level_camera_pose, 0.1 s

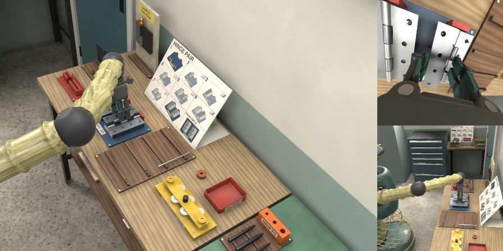R -185 1150 1251, 12 98 -17, 55 -21 -81, 51. Base. Camera 1216, 6 69 72, 100 -9 0
R454788563512598483555479419051 B500500500

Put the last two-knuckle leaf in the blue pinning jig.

R454788563513598483555479419040
